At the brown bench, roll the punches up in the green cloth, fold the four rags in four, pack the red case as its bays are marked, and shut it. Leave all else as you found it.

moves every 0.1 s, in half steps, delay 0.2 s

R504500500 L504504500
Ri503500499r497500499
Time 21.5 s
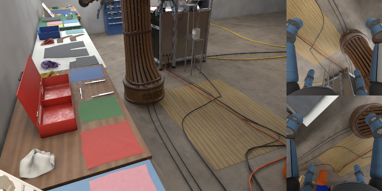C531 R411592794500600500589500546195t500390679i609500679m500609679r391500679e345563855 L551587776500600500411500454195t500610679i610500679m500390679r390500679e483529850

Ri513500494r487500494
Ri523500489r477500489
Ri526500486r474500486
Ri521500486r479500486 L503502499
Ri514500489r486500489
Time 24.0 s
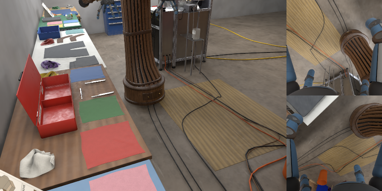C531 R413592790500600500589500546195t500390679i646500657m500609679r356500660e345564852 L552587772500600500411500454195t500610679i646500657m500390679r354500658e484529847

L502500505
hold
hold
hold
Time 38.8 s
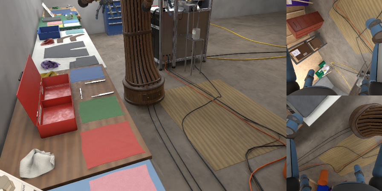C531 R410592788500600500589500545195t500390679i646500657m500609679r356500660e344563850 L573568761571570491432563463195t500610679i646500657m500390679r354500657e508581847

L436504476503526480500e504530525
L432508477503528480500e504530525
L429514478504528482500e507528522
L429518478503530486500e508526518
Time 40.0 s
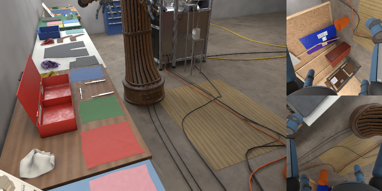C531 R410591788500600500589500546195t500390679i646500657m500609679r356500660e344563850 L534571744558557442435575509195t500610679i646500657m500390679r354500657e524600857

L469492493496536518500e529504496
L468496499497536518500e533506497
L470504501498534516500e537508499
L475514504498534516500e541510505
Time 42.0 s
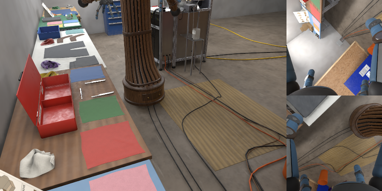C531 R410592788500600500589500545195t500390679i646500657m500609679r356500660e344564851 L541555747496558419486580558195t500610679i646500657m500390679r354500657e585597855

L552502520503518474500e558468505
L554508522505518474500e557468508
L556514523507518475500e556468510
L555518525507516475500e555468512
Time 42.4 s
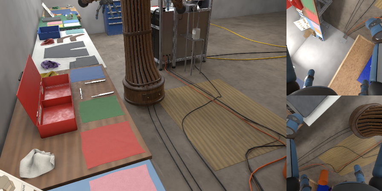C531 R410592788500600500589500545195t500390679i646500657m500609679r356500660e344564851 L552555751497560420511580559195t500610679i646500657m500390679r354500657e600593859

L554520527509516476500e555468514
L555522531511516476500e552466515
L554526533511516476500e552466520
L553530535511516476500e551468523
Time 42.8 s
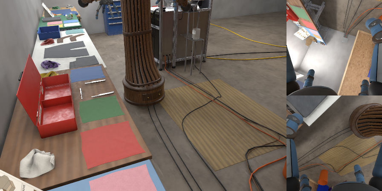C531 R410592788500600500589500545195t500390679i646500657m500609679r356500660e344564851 L563558757499564423533573560195t500610679i646500657m500390679r354500657e614588866

L554532537513516477500e548468525
L556534540515516478500e546468526
L555536542516516480500e545466528
L554540544518516481500e543468529
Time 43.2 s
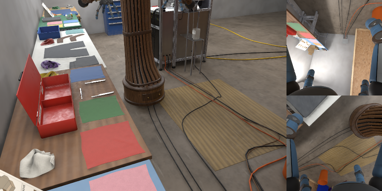C531 R410592788500600500589500545195t500390679i646500657m500609679r356500660e344564851 L574564766503570429553560560195t500610679i646500657m500390679r354500657e627584875

L555542546518516481500e540468530
L552542549519514484500e539468532
L551542551518514485500e537468533
L551542553518514485500e534468534
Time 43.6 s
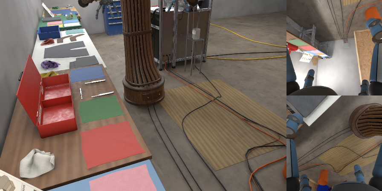C531 R410592788500600500589500545195t500390679i646500657m500609679r356500660e344564851 L586572776506577437568543559195t500610679i646500657m500390679r354500657e637579886

L549542557520514486500e532470535
L549542559519514488500e529470536
L546544560521512491500e528470538
L545544562521512491500e525470537
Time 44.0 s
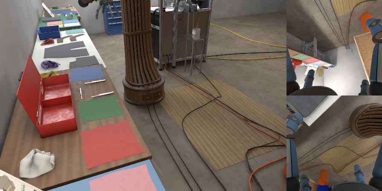C531 R410591788500600500589500545195t500390679i646500657m500609679r356500660e344564851 L596581789508584446579528555195t500610679i646500657m500390679r354500657e645574899

L543542563520512492500e522472538
L540542564519512494500e521472540
L538540565521512495500e518474537
L537538567521512495500e516474536
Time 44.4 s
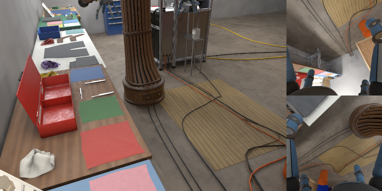C531 R410592788500600500589500545195t500390679i646500657m500609679r356500660e344564851 L605590803510590457585514551195t500610679i646500657m500390679r354500657e651570912

L533538566520510497500e516474538
L531538565520510499500e514476537
L529536566519510501500e511476538
L526534567519510501500e509478538
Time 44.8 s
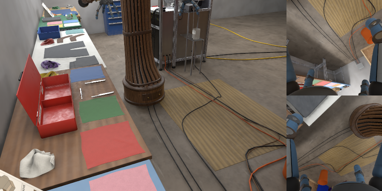C531 R410591788500600500589500545195t500390679i646500657m500609679r356500660e344564851 L612598819510595470590505544195t500610679i646500657m500390679r354500657e655566925

L524530567519508501500e508478535
L520530565516508502500e506480536
L519528565516508502500e504480534
L517528562516508504500e501482530
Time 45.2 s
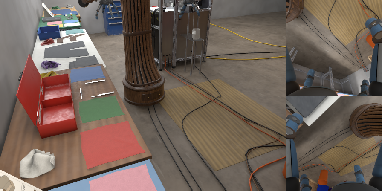C531 R410591788500600500589500545195t500390679i646500657m500609679r356500660e344564851 L616604834508598481593500538195t500610679i646500657m500390679r354500657e656562937

L514526561516506504500e503480531
L512524558515506506500e501482530
L511520555513506505500e500484530
L510516553511504504500e499486532
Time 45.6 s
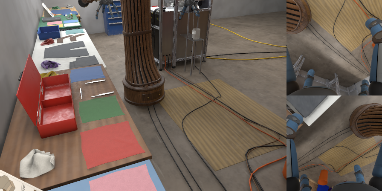C531 R410592788500600500589500545195t500390679i646500657m500609679r356500660e344564851 L619610849505600492595498532195t500610679i646500657m500390679r354500657e656559948

L510516548511502504500e498488527
L510512542509500505500e497488525
L510510536507498505500e497490525
L511508534506496502500e496492522
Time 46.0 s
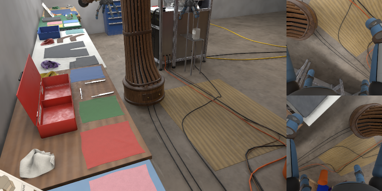C531 R410591788500600500589500545195t500390679i646500657m500609679r356500660e344564851 L620613860502600499596498529195t500610679i646500657m500390679r354500657e655556957

L510504529504494501500e496494522
L511502523501494503500e495494524
L512502519501492503500
L513500518500492500500
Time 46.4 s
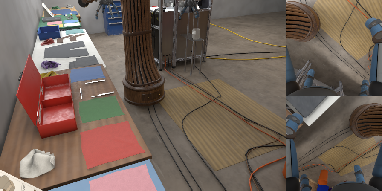C531 R410592788500600500589500545195t500390679i646500657m500609679r356500660e344564851 L622613868500600502595499533195t500610679i646500657m500390679r354500657e654555964

L511500515500492500500
L511500511500492500500
L512500509500492500500
L510500508498494499500
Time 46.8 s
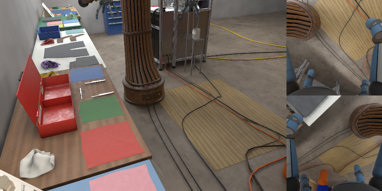C531 R410592788500600500589500545195t500390679i646500657m500609679r356500660e344564851 L623612872500600502592500538195t500610679i646500657m500390679r354500657e652555969

L510500508498494499500
L509500505498494499500
L509500505500494500500
hold
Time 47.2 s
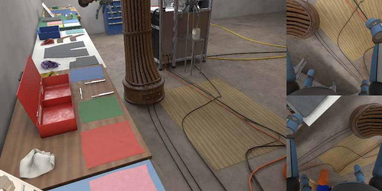C531 R410592788500600500589500545195t500390679i646500657m500609679r356500660e344564850 L625611874500600501590500543195t500610679i646500657m500390679r354500657e651555973

L506504502500498500500
hold
L504502500
hold
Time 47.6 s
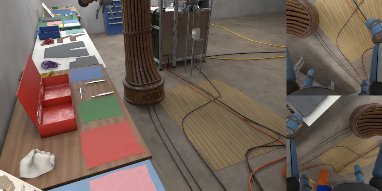C531 R410592788500600500589500545195t500390679i646500657m500609679r356500660e344564851 L626611874500600500589500545195t500610679i646500657m500390679r354500657e650555974

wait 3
L504506500
L507508498
hold
hold
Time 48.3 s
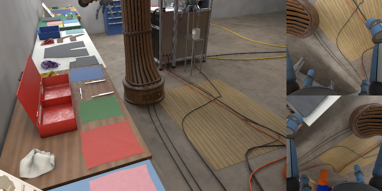C531 R410592788500600500589500545195t500390679i646500657m500609679r356500660e344564850 L626611875500600500589499545195t500610679i646500657m500390679r354500657e650555975

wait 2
R504504500
R506508502501502498500
R507512505503502497500
R507514505503502497500
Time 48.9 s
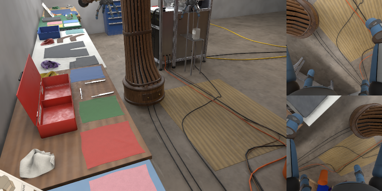C531 R410592788500600500589500545195t500390679i646500657m500609679r356500660e344564851 L626611874500600500589500545195t500610679i646500657m500390679r354500657e650555975

R509518505503504497500
R510522508506506496500
R511526511507506494500
R511530511507506494500e497520548
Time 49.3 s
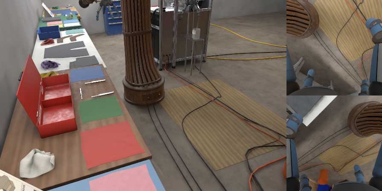C531 R411595790503600502590497543195t500390679i646500657m500609679r356500660e344566853 L626611875500600500589500545195t500610679i646500657m500390679r354500657e650555975

R514532514507506492500
R516536514508506490500
R520538516508508490500
R521540518510510491500
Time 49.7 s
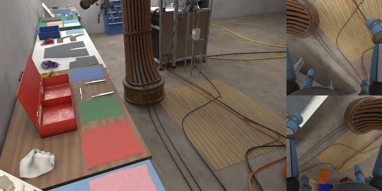C531 R413601793508599507592490539195t500390679i646500657m500609679r356500660e345571857 L626611874500600500589500545195t500610679i646500657m500390679r354500657e650555975

R522542521511510489500e508528552
R526544521511510489500e508528554
R532546523511510487500e514534554
R535548526512510485500e519538556
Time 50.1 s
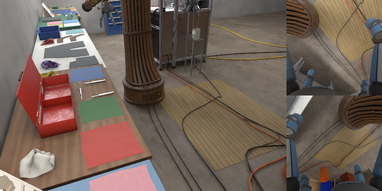C531 R417609797517598513593480532195t500390679i646500657m500609679r356500660e348578863 L626611874500600500589500545195t500610679i646500657m500390679r354500657e650555975

R540548525512512485500
R543548527512512485500
R548548526514512484500
R552546526514514484500
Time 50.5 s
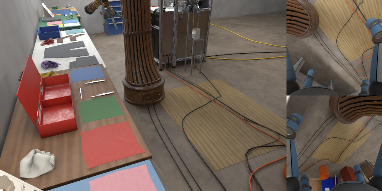C531 R423618802527595518592469523195t500390679i646500657m500609679r356500660e353586870 L626611875500600500589500545195t500610679i646500657m500390679r354500657e650555975

R559546526513514481500
R563544526513514481500
R567542527515514482500
R574538525514512480500
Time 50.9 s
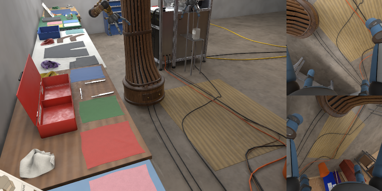C531 R436629809543587525588454508195t500390679i646500657m500609679r356500660e361596878 L626611874500600500589500545195t500610679i646500657m500390679r354500657e650555974

R579534523514512480500
R585530519514514480500
R590526517514514480500e555540542
R594522516514514480500e563542538
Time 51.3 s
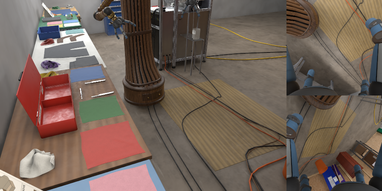C531 R452637815558576529581441494195t500390679i646500657m500609679r356500660e371606886 L626611875500600500589500545195t500610679i646500657m500390679r354500657e650555974

R596518512516512480500e562538534
R594514512515512482500e562534529
R593514509516512485500e564532528
R586512509517512489500e564530524
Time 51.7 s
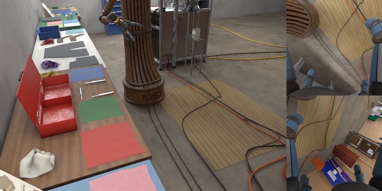C531 R472641819572563530569431479195t500390679i646500657m500609679r356500660e385616891 L626611875500600500589499545195t500610679i646500657m500390679r354500657e650555974

R581510505515510493500e563526519
R577510501514508497500e563524513
R575506498513508499500e563522509
R575502494513508499500e563522504
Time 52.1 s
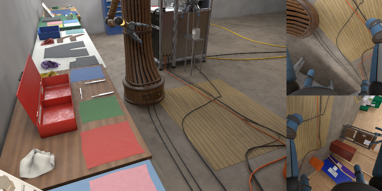C531 R491643821580552530560428464195t500390679i646500657m500609679r356500660e401623894 L626611875500600500589499545195t500610679i646500657m500390679r354500657e650555974

R574498489513506499500e565520499
R577494484511506500500e563518492
R576490479508506501500e561516486
R572486473507506503500e561514480
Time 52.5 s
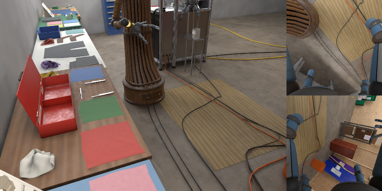C531 R508643820582547531557432454195t500390679i646500657m500609679r356500660e417629893 L626611875500600500589499545195t500610679i646500657m500390679r354500657e650555974

R569482468507506503500e558510475
R567480463505506504500e554508469
R564478460505506504500e551508466
R559476456504508506500e546506462
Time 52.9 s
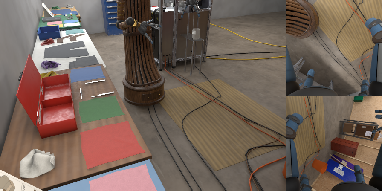C531 R523639815583546530555436447195t500390679i646500657m500609679r356500660e432633886 L626611874500600500589499545195t500610679i646500657m500390679r354500657e650555974

R552472451502508507500e542502456
R547472447501508509500e537500452
R542472445498508510500
R536472443498508512500
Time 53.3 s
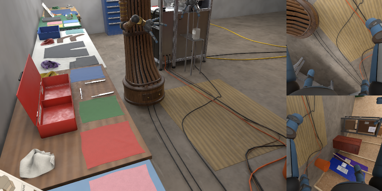C531 R536633805583549528555440442195t500390679i646500657m500609679r356500660e443634876 L626611874500600500589499545195t500610679i646500657m500390679r354500657e650555974

R531472441498510512500
R524476436497510514500e514490441
R517478436496512516500e503488435
R509476424495514519500e498486425 L503504499
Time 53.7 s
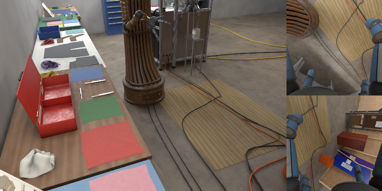C531 R543627792580556523556444439195t500390679i646500657m500609679r356500660e452633862 L626611874500600500589499545195t500610679i646500657m500390679r354500657e650555974

R502476420494516521500e495482421
R498484431494514521500e488482434
R496492447497514520500e483484449
R496498464499514519500e479486460
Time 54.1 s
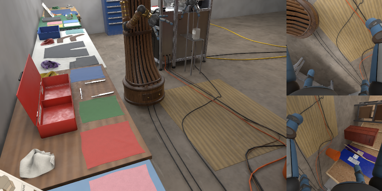C531 R544622778574566514557450435195t500390679i646500657m500609679r356500660e453629846 L626611874500600500589499545195t500610679i646500657m500390679r354500657e650555974

R502508490504514517500e478492475
R509516510507512515500e477496487
R512522519507510515500e475498493
R512522524506508513500e474498495
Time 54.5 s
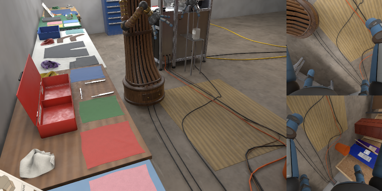C531 R543622770564576507557458429195t500390679i646500657m500609679r356500660e449625835 L626611874500600500589500545195t500610679i646500657m500390679r354500657e650555974

R512514524502504511500e474496490
R515500523496494509500e472490477
R518486522489484507500e468484465
R516478521483474506500e465478457
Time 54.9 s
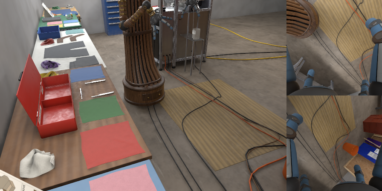C531 R544625774558581506556466424195t500390679i646500657m500609679r356500660e445624831 L626612874500600500589500545195t500610679i646500657m500390679r354500657e650555974

R512480524481470506500e464472454
R509484527483468506500e460472457
R502492529485468507500e458472459
R495498526485470507500e455470462
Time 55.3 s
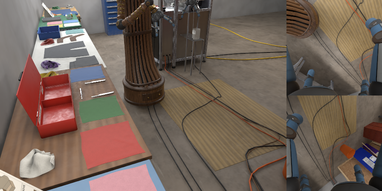C531 R547621780552586505569461439195t500390679i646500657m500609679r356500660e439618820 L626611874500600500589500545195t500610679i646500657m500390679r354500657e650555974

R490502522484472509500e453470465
R486502516486472510500e457468467
R481504510488472510500e457466467
R479506505488474510500e456464469
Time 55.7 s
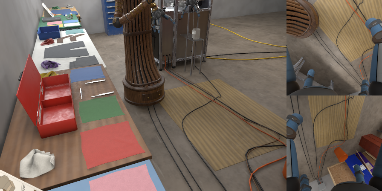C531 R545620786545589504583459462195t500390679i646500657m500609679r356500660e431611810 L626611874500600500589500545195t500610679i646500657m500390679r354500657e650555974

R477506504488474508500e455464471
R475506504490476509500e457464473
R473508503489478511500e458464476
R472510500489478511500e457462478
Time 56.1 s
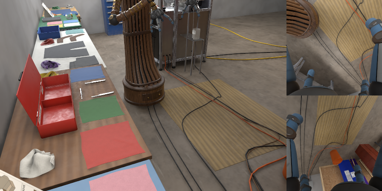C531 R540621788538592503591462484195t500390679i646500657m500609679r356500660e424602801 L626612874500600500589500545195t500610679i646500657m500390679r354500657e650555975

R471510502491478512500e458462480
R470510501493480512500e458464482
R470512501494480511500e457464484
R469514503496480511500e458464486
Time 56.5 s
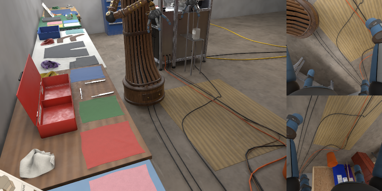C531 R533622789531595501595469502195t500390679i646500657m500609679r356500660e418594795 L626611874500600500589500545195t500610679i646500657m500390679r354500657e650555975

R468514501496482511500e459464489
R468514501496484511500e459466491
R468514501498486512500e460468492
R468512501498486512500e462468492
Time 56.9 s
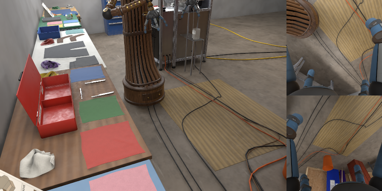C531 R525625790523597500596477518195t500390679i646500657m500609679r356500660e412586790 L626611874500600500589500545195t500610679i646500657m500390679r354500657e650555975

R470512501498486512500e462468494
R470512501498488510500e463470497
R470510500498488510500e462472499
R472510500499488508500e464472499
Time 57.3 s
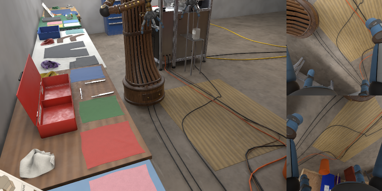C531 R517627790515599500595486529195t500390679i646500657m500609679r356500660e408579787 L626611874500600500589500545195t500610679i646500657m500390679r354500657e650555975

R474510501499490508500e466472500
R477510500499492508500e468476501
R478508500499492508500e469478503
R478508500502492507500e468480505
